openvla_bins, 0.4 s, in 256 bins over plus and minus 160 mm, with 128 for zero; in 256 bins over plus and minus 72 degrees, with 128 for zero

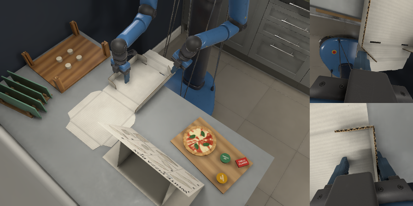R -180 -141 1418, -4 58 82, -78 -53 33, 65. L 101 -176 1405, -35 45 82, -73 -68 7, 0. Base. Camera 1109, -1 -56 -83

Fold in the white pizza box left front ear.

128 128 128 128 128 128 179 104 149 110 128 128 128 1 128 128 128
